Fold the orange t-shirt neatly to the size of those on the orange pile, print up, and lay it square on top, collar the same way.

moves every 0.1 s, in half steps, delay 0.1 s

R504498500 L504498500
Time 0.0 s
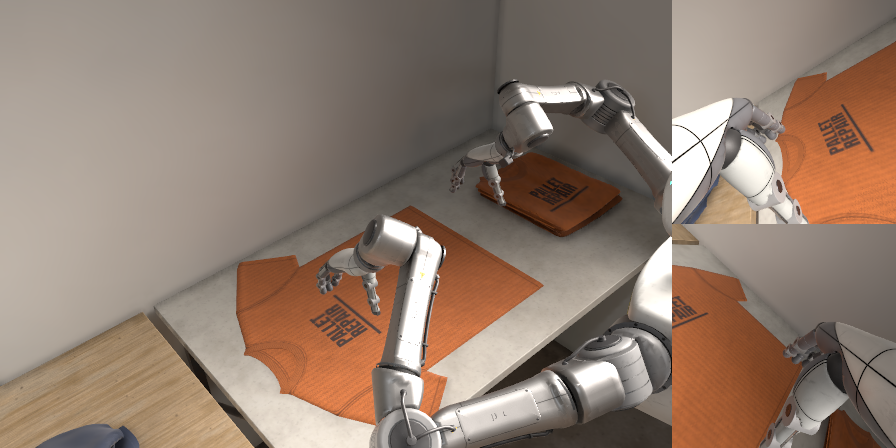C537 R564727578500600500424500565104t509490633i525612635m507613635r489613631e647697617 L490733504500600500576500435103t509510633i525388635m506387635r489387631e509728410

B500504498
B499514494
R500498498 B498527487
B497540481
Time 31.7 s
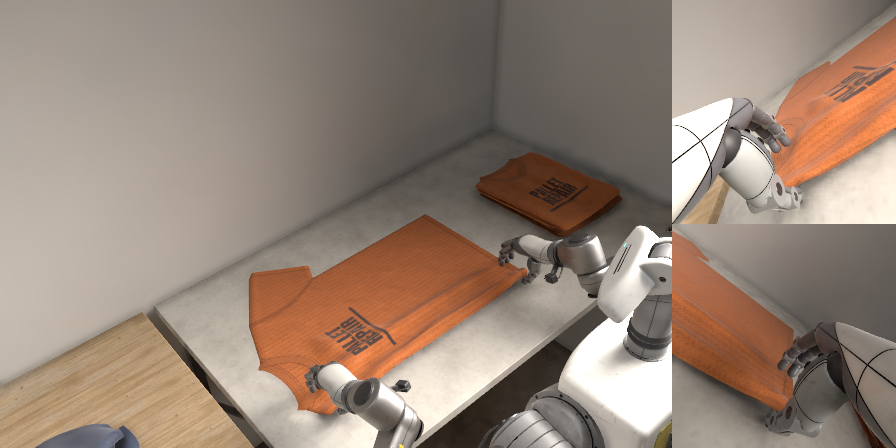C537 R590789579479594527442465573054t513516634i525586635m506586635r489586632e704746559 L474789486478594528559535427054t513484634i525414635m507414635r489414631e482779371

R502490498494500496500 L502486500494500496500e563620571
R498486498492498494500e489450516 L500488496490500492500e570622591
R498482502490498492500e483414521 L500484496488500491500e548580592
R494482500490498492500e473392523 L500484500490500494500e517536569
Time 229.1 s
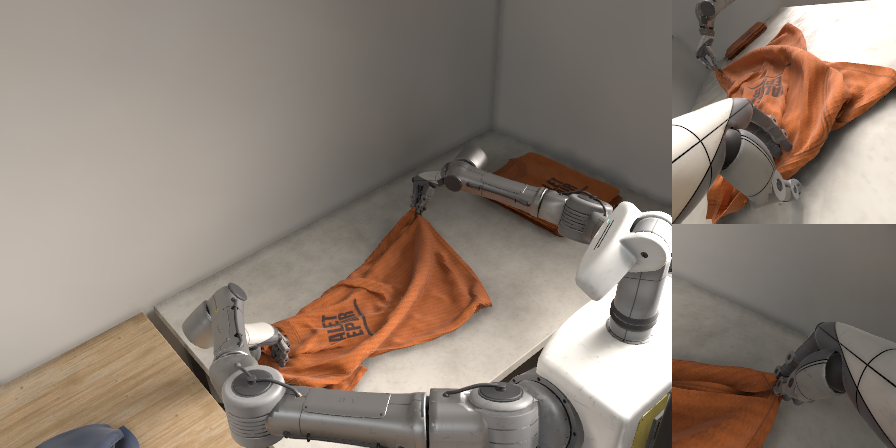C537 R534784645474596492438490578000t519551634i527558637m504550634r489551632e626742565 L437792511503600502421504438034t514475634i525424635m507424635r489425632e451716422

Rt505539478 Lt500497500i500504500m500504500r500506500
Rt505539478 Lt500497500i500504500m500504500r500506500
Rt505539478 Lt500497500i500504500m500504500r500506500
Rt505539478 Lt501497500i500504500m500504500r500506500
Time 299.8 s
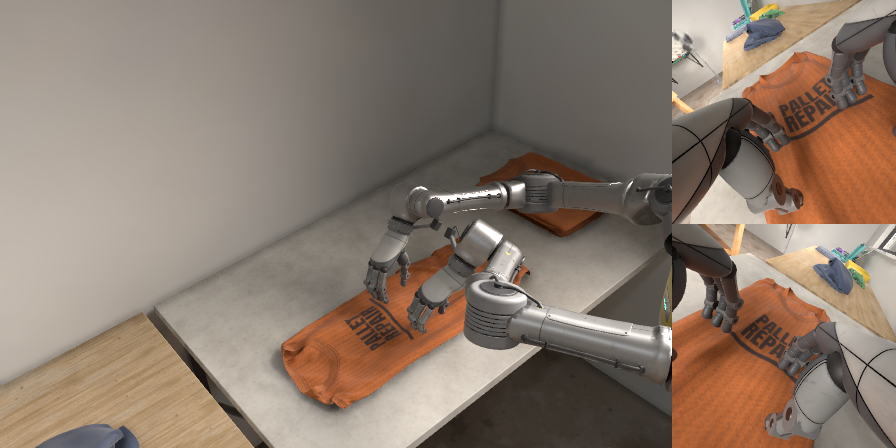C537 R512786562508599489426499432060t512513634i525588635m507589636r489589631e609750606 L531786538491599510582502557059t512487634i525412635m506411635r488411631e554712463

R502518498 L504518498
R504518496 L504520498e504512506
R504516498 L504518498e504508504
R504514498 L504514498
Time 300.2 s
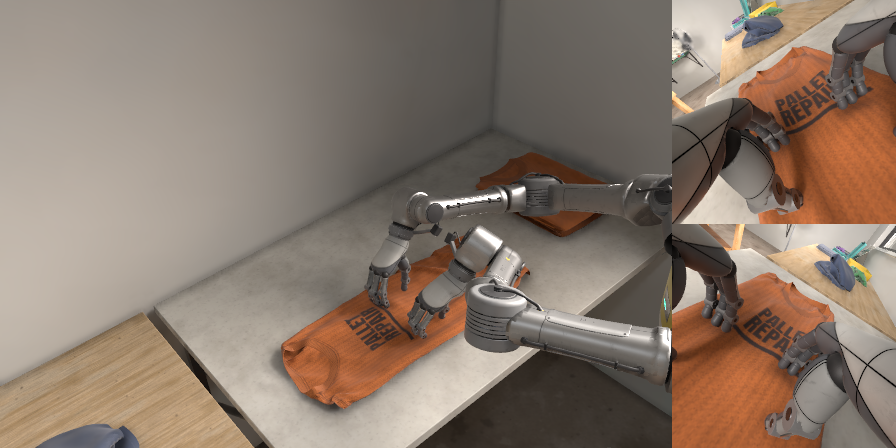C537 R512790563508599489426499432060t512513634i525588635m507589636r489589631e610752606 L531790539491599510582502557059t512487634i525412635m506411635r488411631e554714464

R504512498 L502510498
R502506498 L502506498
R502502498500500500500
Rm499499500
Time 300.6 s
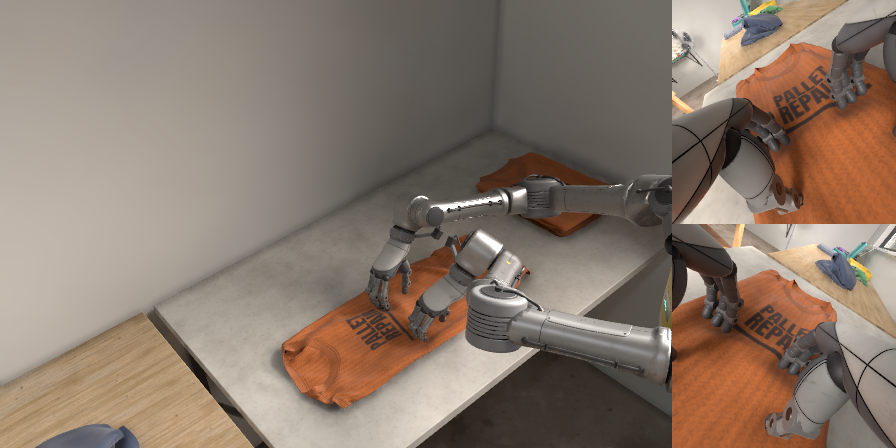C537 R513792563508599489426498432060t512513634i525588635m507589635r489589631e610753606 L532792539491599510582502557058t513486634i525412635m506412635r488411631e554715464

hold
Lt500501499
hold
Rt500502500i500499500m500499500r500499500 Lt500499500i500501500m500501501r500501500
Rt501505500i500495500m500495500r500495500 Lt501495500i500505500m500505500r500505500
hold
Rt501505500i500495500r500495500 Lt501495500i500505500m500505500r500505500
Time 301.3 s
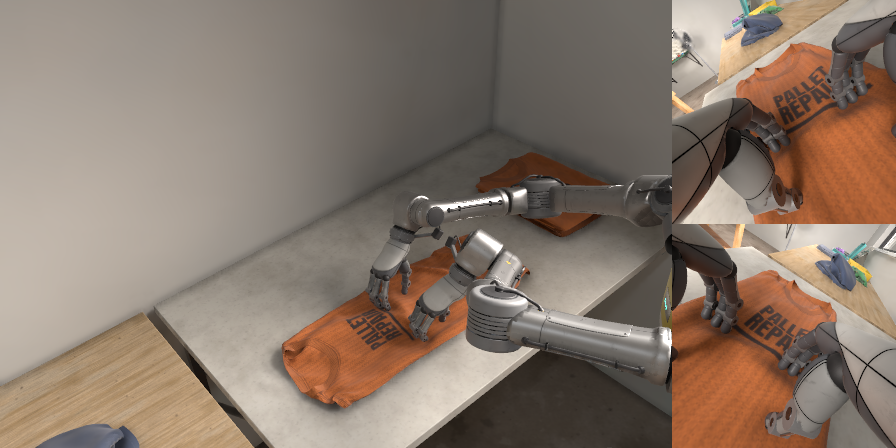C537 R513792563507599489427498432054t513516634i525585635m507586635r489585631e610753606 L532792539491599510582502557053t513484634i525415635m506415635r488415631e554715464

Rt501504500i500495500m500495500r500495500 Lt501496500i500505500m500505500r500505500
Rt501504500i500495500r500495500 Li500505500r500505500
Rt501504500i500495500m500496500r500495500 Lt501496500i500505500m500504500r500505500
Ri500495500m500496500r500495500 Li500505500m500504500r500505500
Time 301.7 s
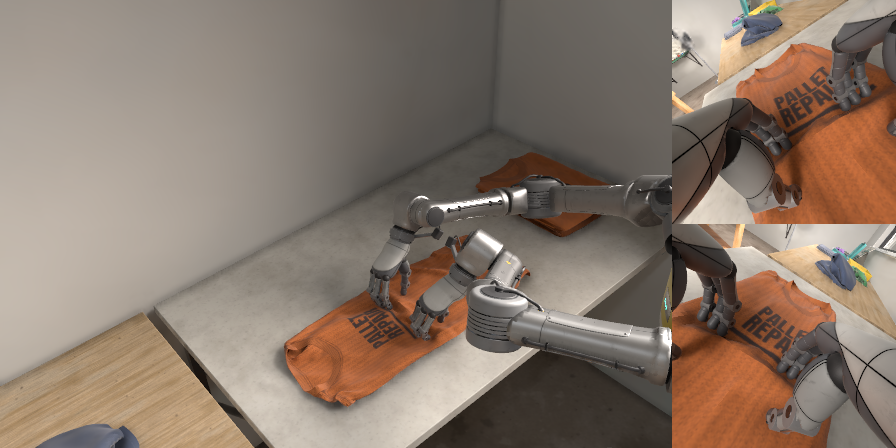C537 R513792563508599489427498432045t513519634i525580635m507581635r489580631e610753606 L532792539491599510582502557045t513481634i525421635m506419635r489420631e554715464

Rt501504500i500495500m500496500r500495500 Lt501496500i500505500m500504500r500505500
Ri500495500m500496500r500495500 Lt501496500i500505500m500504500r500505500
Rt501504500i500495500m500496501r500495500 Li500505500m500504500r500505500
Rt501504500i500495500m500496501r500495500 Lt501496501i500505500m500504501r500505500
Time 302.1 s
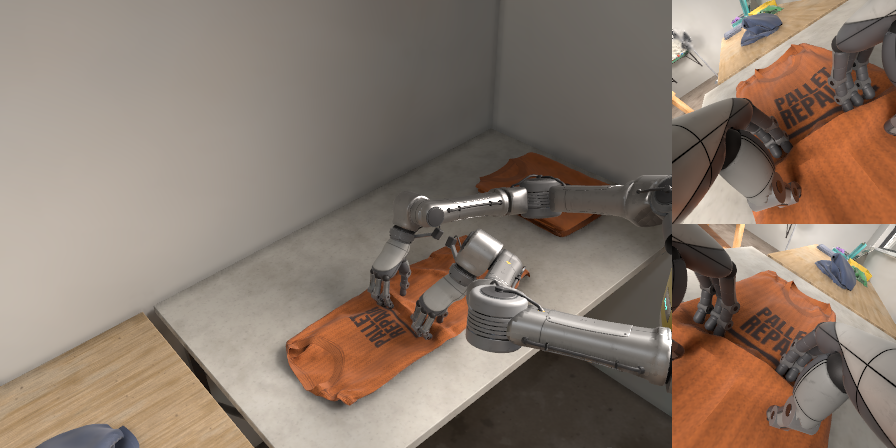C537 R513792563508599489427498432038t514522634i525575636m507576635r489573631e610753606 L532792539491599510582502557036t514478634i525427635m507424635r489426631e554715464

Rt501504500i500495500m500496500r500495500 Li500505500m500504501r500505500
Rt501504500i500494500m500495500r500495500 Lt501495500i500505500m500504500r500505500
Rt501504500i500494500m500495500r500495500 Lt501493500i500505500m500505500r500505500
Rt501505500i500494499m500496500r500495500 Lt501493500i500505500m500505500r500505500
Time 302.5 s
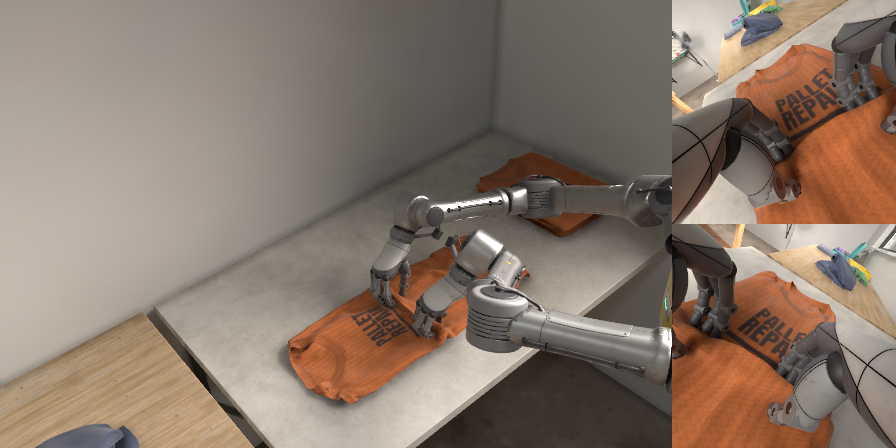C537 R513792563508599489427498432029t514526634i525570636m507571635r489567631e610753606 L532792539491599510582502557027t514474634i525433636m507429635r489432631e554715464

Rt501505500i500493499m500496500r500495500 Lt501494500i500506500r500505500
Rt501505500i500494500m500496500r500495500 Lt501493500i500506500m500504501r500505500
Rt501505500m500496500r500495500 Lt501493500i500506500m500504501r500505500
Rt501506500i500495500m500496501r500495500 Lt501493499i500506499m500505500r500506500
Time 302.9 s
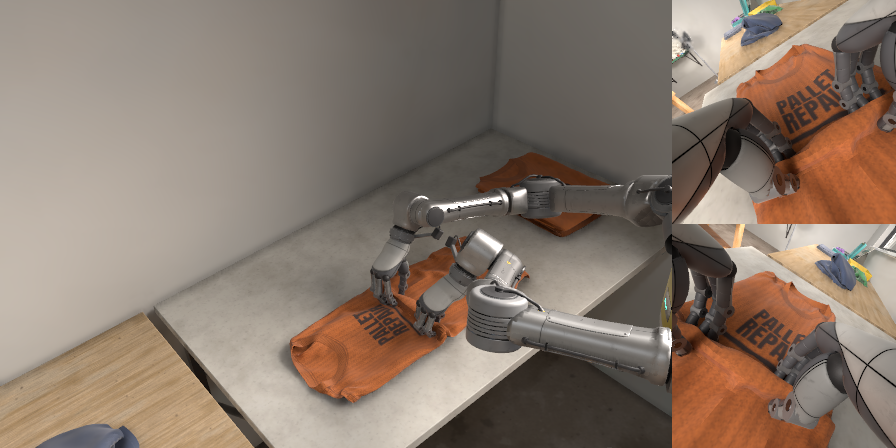C537 R513792563508599489427498432019t515530634i525564636m507566635r489562632e610753606 L532792539491599510582502557016t515469635i525440636m507434636r489438632e554715464

Rt501506500i500493500m500496501r500494500 Lt501492499i500507499m500506499r500506500
Rt501506500i500493499m500495500r500494500 Lt501492499i499506499m500506499r500506500
Rt501507500i500492499m500494500r500494499 Lt501495499i499506499m500505500r500506500
Rt501508500i499492499m499494500r500494499 Lt500498499m500504500r500505499
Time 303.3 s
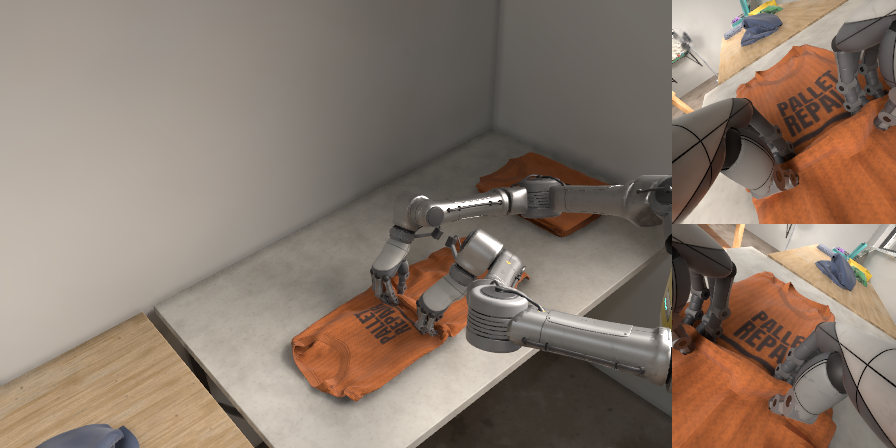C537 R513792563508599489427498432010t516534635i526558636m507561635r489555632e610753606 L532792539491599510582502557008t516466635i525444636m507439635r489445632e554715464

Rt501504499m499495500 Lm500505500r500504499
Rm500494500 Lm500505500
Ri500498499m500494499 Lm500505500
Rm500494500 Li500502500m499500500
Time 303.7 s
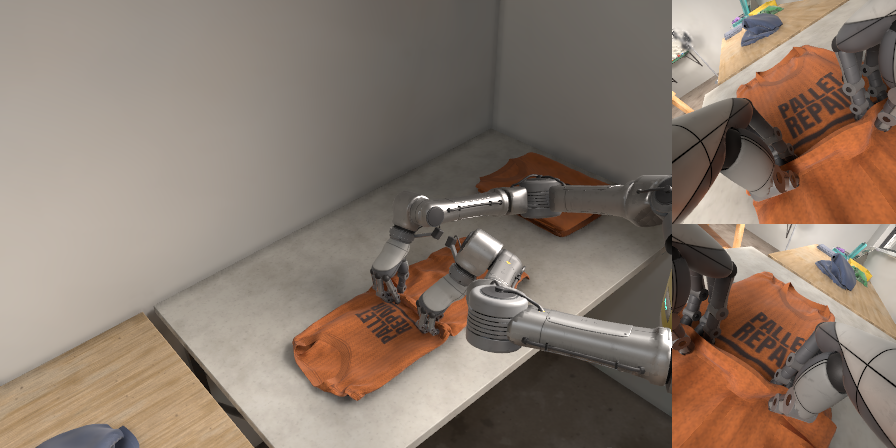C537 R512792563508599489427498432006t515532635i525553635m507556636r489552631e610753606 L532792538491599510582502557007t515468635i525446635m507443636r489448631e554715464

Rt502520495i498493497m499496498 Lt502482495i498508497m499503498
Rt504535487i496486493m499493495 Lt504467488i495516493m499508496
Rt507548478i494479489m499489493 Lt506456479i494522489m499512494
Rt507547478 Lt506457479i493520489
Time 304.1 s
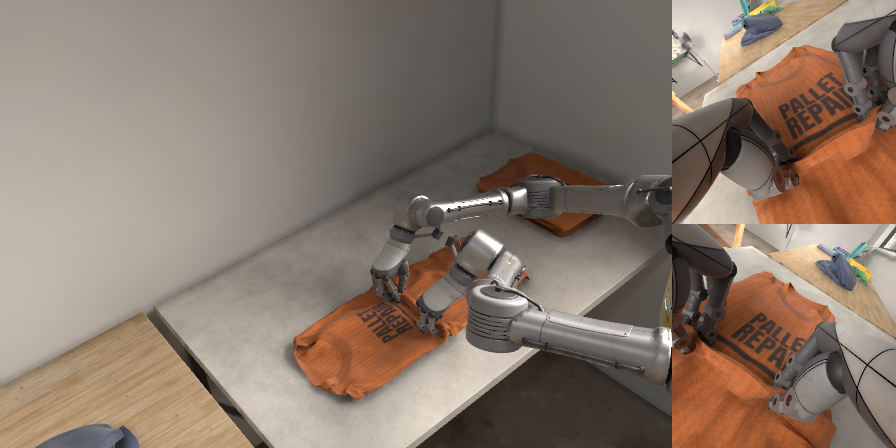C537 R513792563508599489427498432003t516533635i524551634m506554635r489552632e610753606 L532792539491599510582502557003t516466635i528450634m506444635r489448631e554715464

Rt506546478 Lt506457479i491518490m500512494
Rt506546478i494478488 Lt506458479i493522488
Rt506546478m499488494 Lt506458480
Rt506546478 Lt506458480m498513494
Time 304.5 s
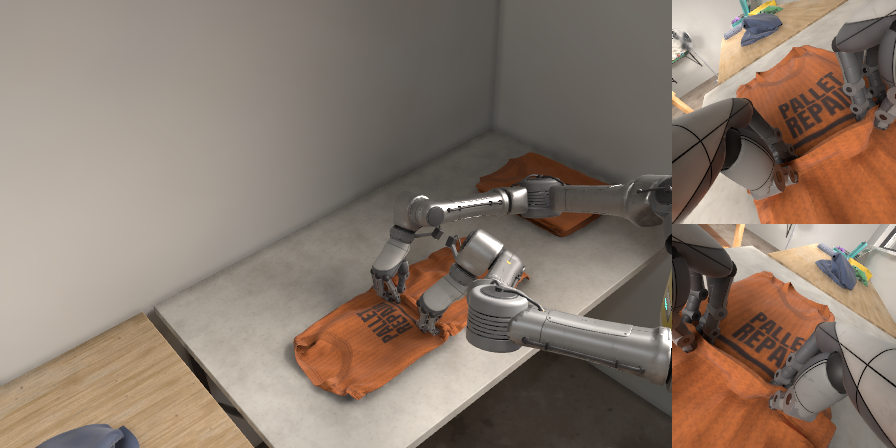C537 R513792563508599489426498432003t516535635i525553635m505555635r489553632e610752606 L532792539491599510582502557002t516464634i526447635m508444635r489448631e554715464

Rt506545477 Lt506458480
Rt506545477 Lt506458480
Rt506545477 Lt506458479
Rt506545477 Lt506458479
Rt506545477 Lt506458479
Rt506545477 Lt506458479
Rt506545478 Lt506458479
Rt506545478 Lt506458479
Rt506545478 Lt506458479
Rt506545478 Lt506458479
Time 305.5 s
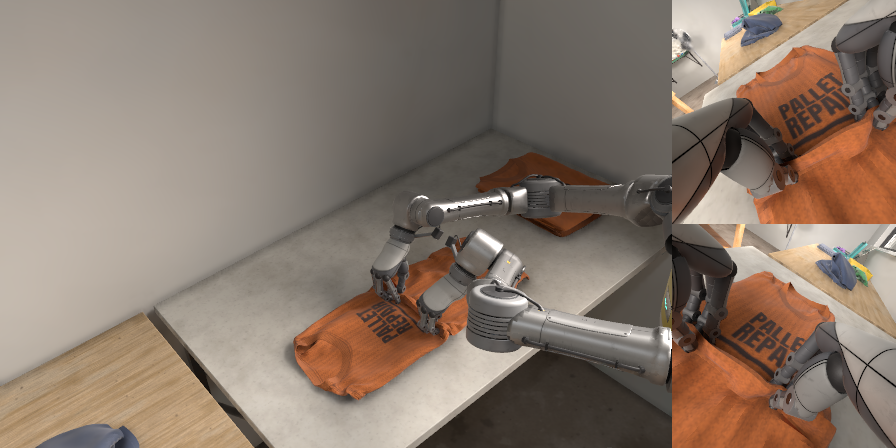C537 R513792563508599489427498432002t516535635i525553635m502554635r488551631e610752606 L532792539491599510582502557002t516463634i526446636m505444635r489448631e554715464

Rt506545478 Lt506458479
Rt506545478 Lt506458479
Rt506545478 Lt506458479
Rt506545478 Lt506458479
Rt506545478 Lt506458479
Rt506545478 Lt506458479
Rt506545478 Lt506458479
Rt506545478 Lt506458479
Rt506545478 Lt506458479
Rt506545478 Lt506458479
Rt506545478 Lt506458479
Rt506545478 Lt506458479
Rt506545478 Lt506458479
Rt506545478 Lt506458479
Rt506545478 Lt506458479
Rt506545478 Lt506458479
Rt506545478 Lt506458479
Rt506545478 Lt506458479
Rt506545478 Lt506458479
Rt506545478 Lt506458479
Rt506545478 Lt506458479
Rt506545478 Lt506458479
Rt506545478 Lt506458479
Rt506545478 Lt506458479
Rt506545478 Lt506458479
Rt506545478 Lt506458479
R500500498t506545478 L502500498t506458479
R500488498t506545478e496488496 L502488498t506458479e500490502
R500472498t506545478e498470496 L500472498t506458479e500472502
R502452498t506545478e496456498 L500454496t506458479e500458500
R504442496t506545478e496452500 L504442496t506458479e500454500
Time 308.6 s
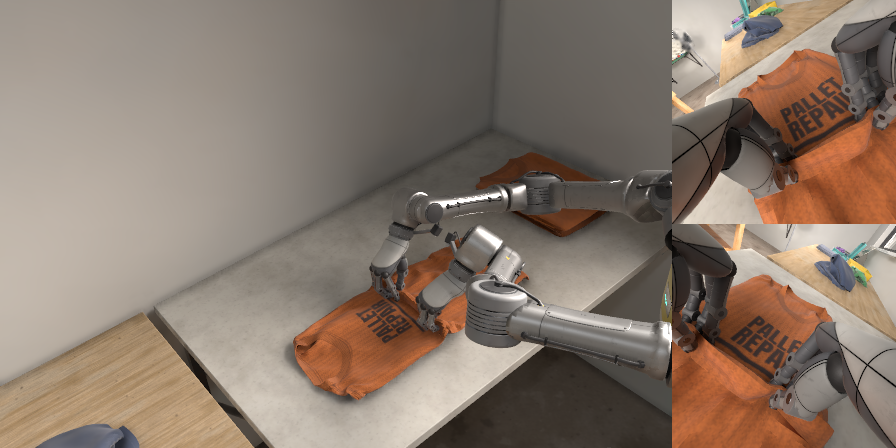C537 R512787563508599489427498432002t516535635i525553635m502554635r488551631e610747606 L531787539491599510582502557002t516463634i526446636m505443636r489448631e554710464

R502446496t506545478e494456498 L504446498t506458479e500458500
R502454498t506545478e494460496 L502456498t506458479e502462502
R502460498t506545478e496462496 L500462498t506458479e502464502
R502460498t506545478e496462496 L500462498t506458479e502464502
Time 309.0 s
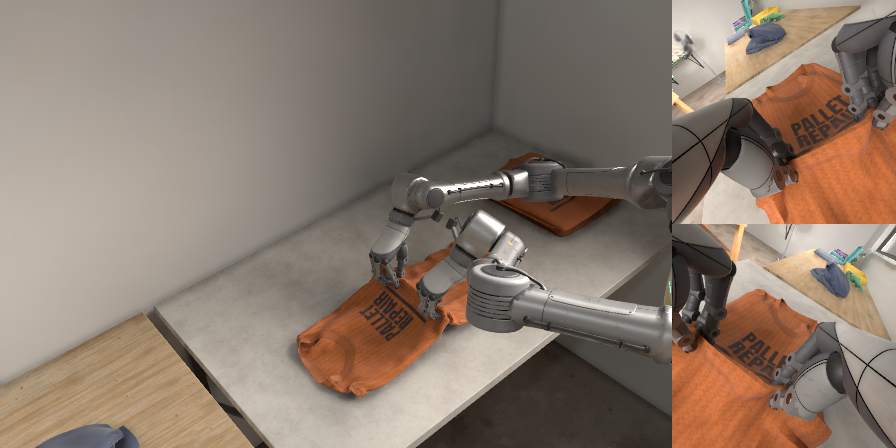C537 R513777563508599489426498432002t516535635i525553635m502554635r488551631e610738606 L532777539491599510582502557002t516463634i526446636m505443636r489448631e554700464

R502460498t506545478e494462496 L502460496t506458479e502464502
R502458498t506545478e494460496 L502458496t506458479e500464500
R502458498t506545478e494460496 L502458498t506458479e502464502
R502466498t506545478e496464494 L502466498t506458479e502468504
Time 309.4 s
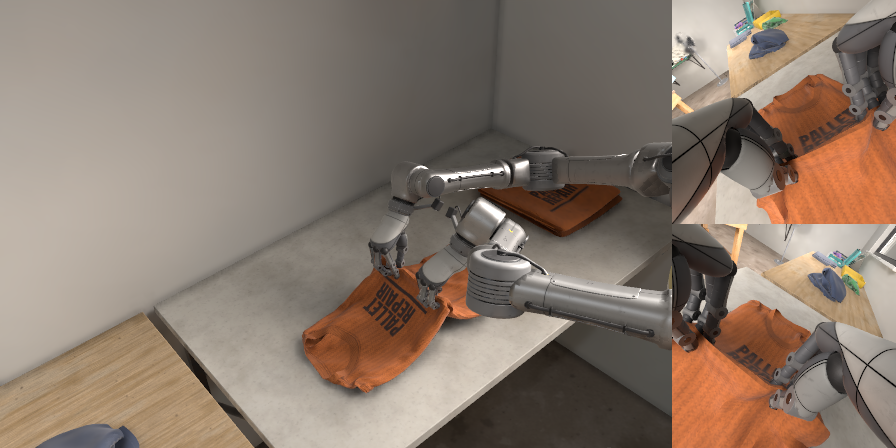C537 R513768563508599489427498432002t516535635i525553635m502554635r488551631e610730606 L532768539491599510582502557002t516463634i526446636m505443636r489448631e554692464

R502480498t506545478e496476492 L502482498t506458479e502480504
Rt506545478e494490494 Lt506458479
R500498496t506545478 Lt506458479
Rt506545478 Lt506458479
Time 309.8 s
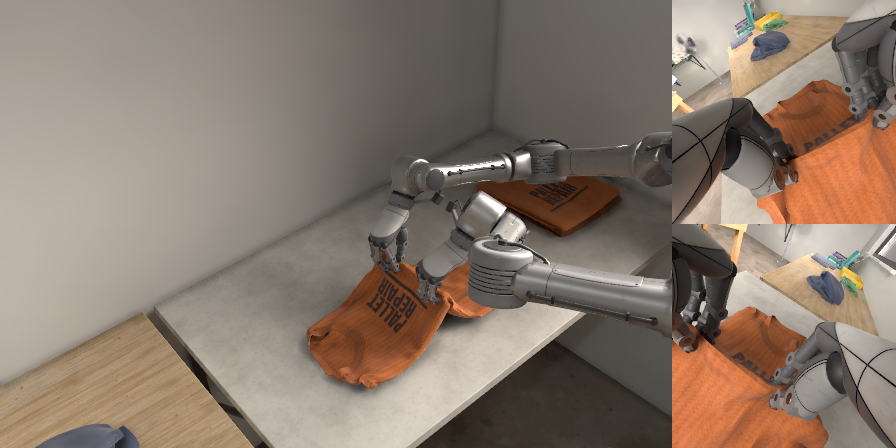C537 R513767563508599489427498432002t516535635i525553635m502554635r488551631e611727606 L532767539491599510582502557002t516463634i526446636m505443636r489448631e555689464

Rt506545478 Lt506458479
Rt506545478 Lt506458479
Rt506545478 Lt506458479
Rt506545478 Lt506458479
R502490498t506545478 L502488498500500502500t506458479
R502478498498500502500t506545478 L502478498t506458479
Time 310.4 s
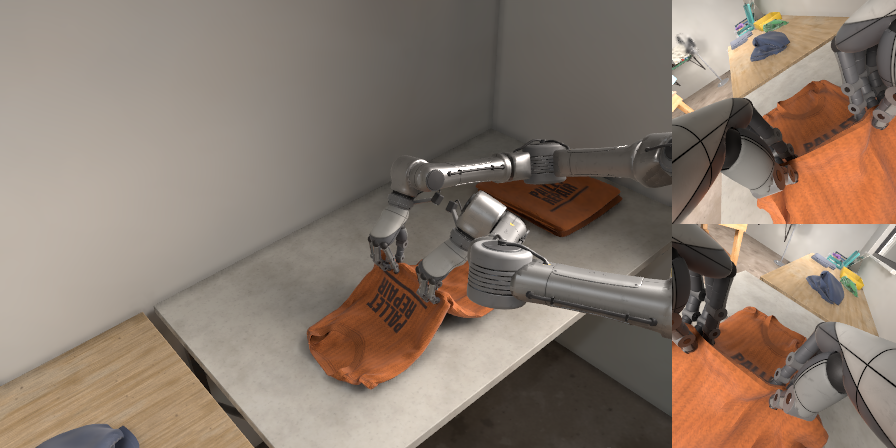C537 R513766563508599489426498432002t516535635i525553635m502554635r488551631e610726606 L532766539491599510582502557002t516463634i526446636m505443636r489448631e554689464

R502470498496500504500t506545478 L502472496498500504500t506458479
R502468498496500506500t506545478 L502470496496500504500t506458479
R502466500496502506500t506545478 L500466498496500504500t506458479
R500464500496502506500t506545478 L498464498496500506500t506458479
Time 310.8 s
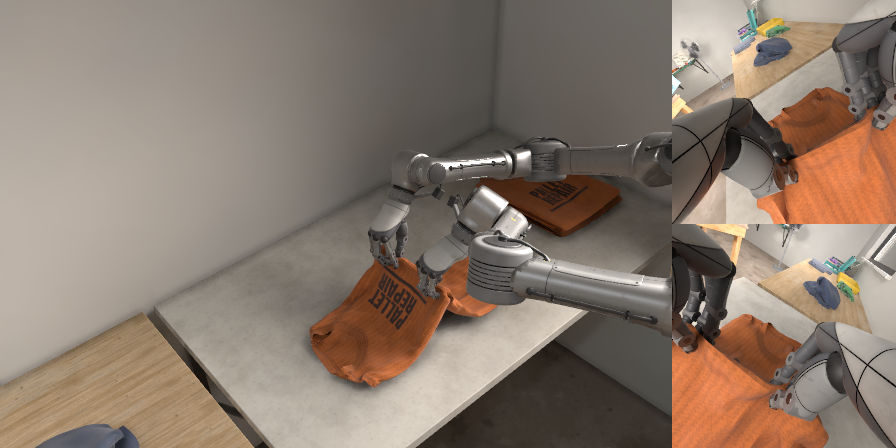C537 R512761563505599486427494432002t516535635i525553635m502554635r488551631e612725607 L532761539488599508582505557002t516463634i526446636m505443636r489448631e555685464

R498462498496500506500t506545478 L498462498496502506500t506458479
R498460498496500506500t506545477e494494500 L498460498496502506500t506458479e504474508
R496456498496502506500t506545477e496488504 L494458498496502506500t506458479e504470508
R496456500496502506500t506545477 L494458498496502506500t506458479
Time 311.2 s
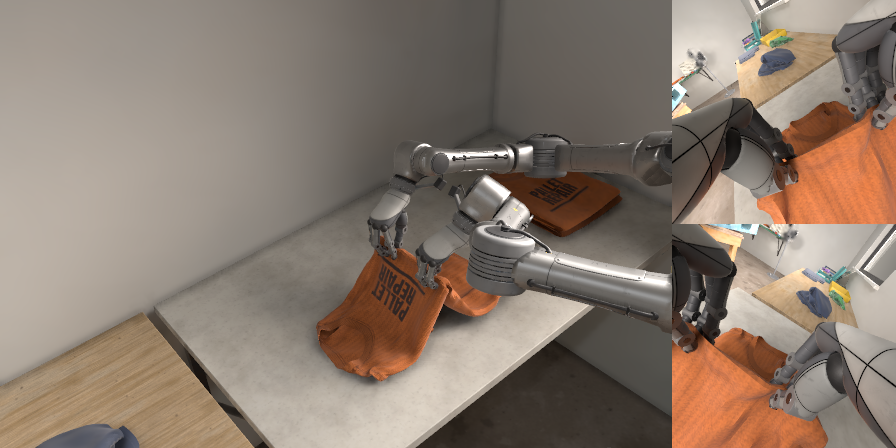C537 R511753563501599483426489433002t516536635i525553635m502554635r488551631e612723609 L530753539484599505582510556002t516463634i526446636m505443636r489448631e555680465

R494456500496502506500t506545477 L492456498494502508500t506458479
R492456500496504506500t506545477 L490454498494502508500t506458479
R490452500494504508500t506545477 L488454497496502508500t506458479
R488450499494504508500t506545477 L486454495496504508500t506458479
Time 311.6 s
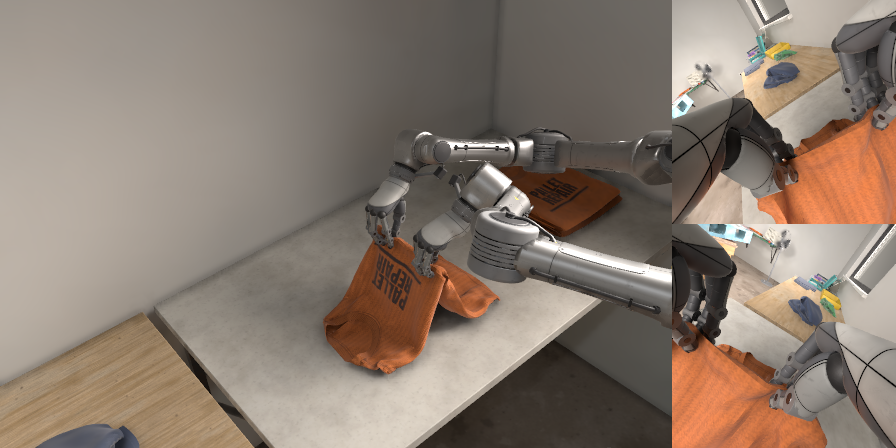C537 R509744563496598480425484435002t516536635i525553636m502554635r488551631e611720610 L528744539479598501583517554002t516463634i526446636m505443636r489448631e556674466

R486452497494504508500t506545477 L482452495494504508500t506458479m501514492
R486452497496504508500t506545477 L480452495494504508500t506458479i492524487
R484452499496506508500t506545477 L478452495496504508500t506458479e506470504
R482452501494506510500t506545477 L476452495496506510500t506458479
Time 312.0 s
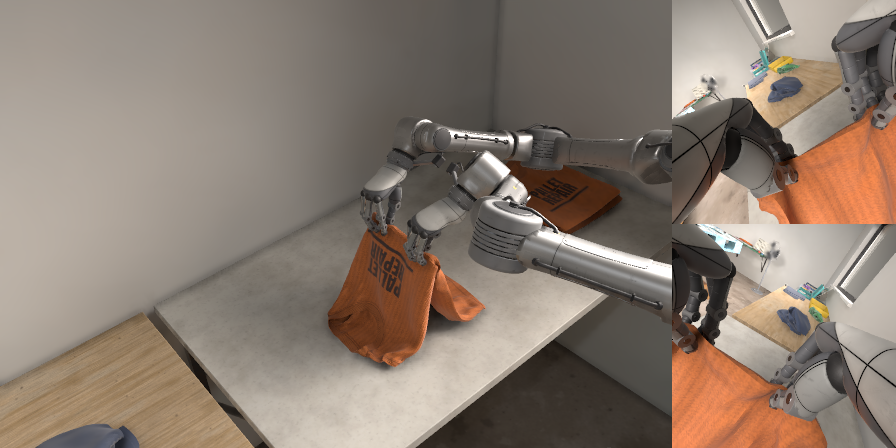C537 R506734563490597476425477438002t516536635i525554636m502554635r488551631e610718610 L523735538474597498583523550002t516463634i526447635m510443636r489448631e556668466

R480452499494506510500t506545477 L474452495494506510500t506458479i492524488
R478452499496506510500t506545477 L472452495494506508500t506458479
R474452499496508508500t506545477 L468452495496508508500t506457479m495515493
R474454499496508508500t506545477 L466454495496508510500t506457479
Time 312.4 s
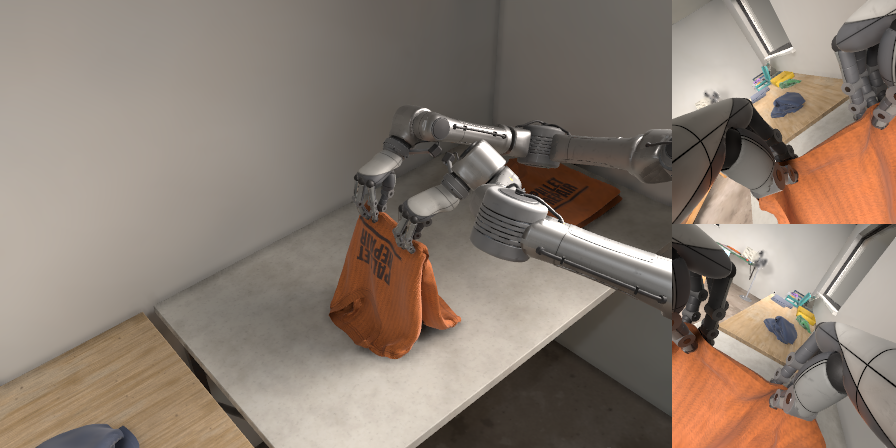C537 R501725564483595473424469443002t516536635i525554636m502554635r488551631e607715609 L517725538468595495584530546002t516463634i526447635m510443636r489448632e557662464

R472454499496508510500t506545477 L466456495496508510500t506457478m498516492
R472454499496508510500t506545477 L464456494496508510500t506457479m504514493
R470456501494510510500t506545477 L462456494496508510500t506457479e504476494
R468460499496510510500t506544477 L460458494496510510500t506457479m498515492
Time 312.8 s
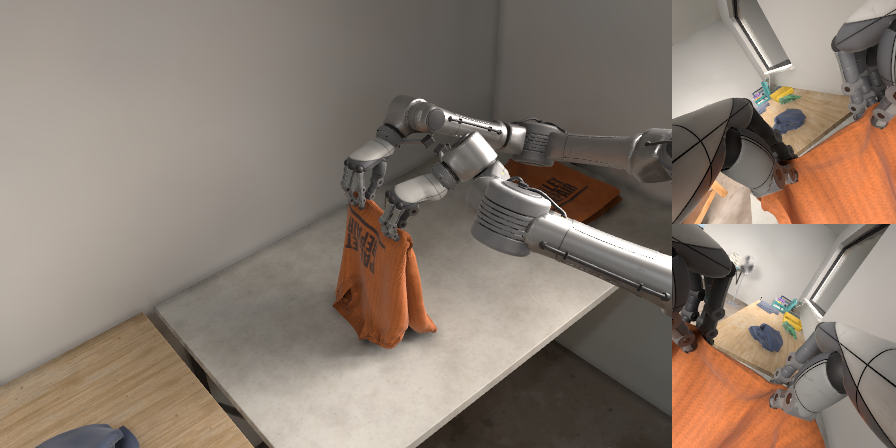C537 R494715564476592470423463449002t516536635i525554636m502554636r488551631e603713607 L509716537462592494584538539001t516463635i526447635m507444637r489448631e557657463

R466460499496510510500t506544477 L458460494496510510500t506457479
R468460499496510510500t506544478 L458462494498510508500t506457478
R466462499498510510500t506544478 L456464492498510508500t506457478
R466464497498510510500t506544478 L456464492498510510500t506456478
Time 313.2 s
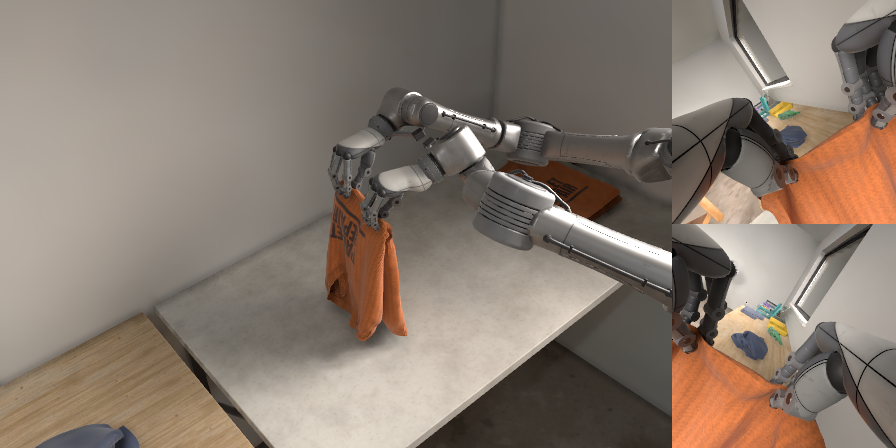C537 R486707564467589469422456456002t516536635i525554636m502554636r488551631e599710604 L499708537456590494584543532001t516463635i526447635m509444637r489448631e557654460

R466468497498510508500t506544478 L456466494498510510500t506456478
R466468499498510508500t506544478 L456468494498510508500t506456478
R466472499498510508500t506544478 L456470494498510508500t506457478e498498496
R468472497498510510500t506544478 L458474492498510508500t506457478e498498496
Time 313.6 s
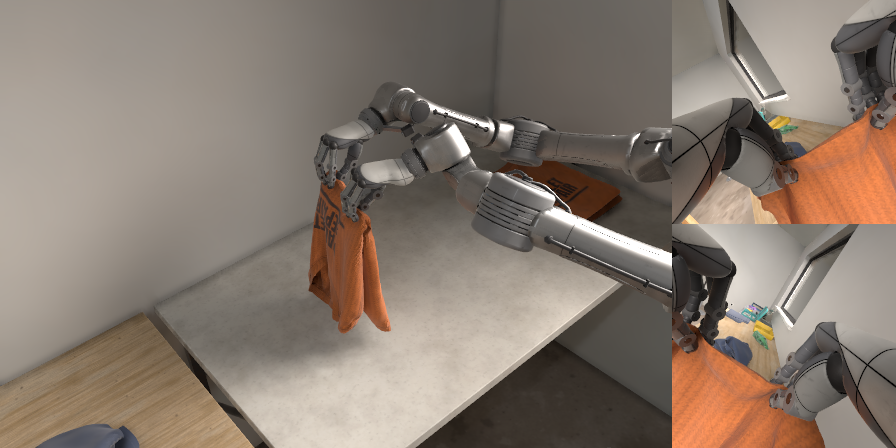C537 R478701564461587470422451462002t516536635i525554636m502554636r488551631e594708600 L489701536451587495583549525001t516462635i526447635m509444637r489448631e557653458

R470476499498510508500t506544478 L460476494498510508500t506457478e498502496
R470476497498510508500t506544478 L460478494500510508500t506457478
R470478497498508508500t506544478 L462480494500508508500t506457478
R472482497498508508500t506544478 L464484492500508506500t506457478
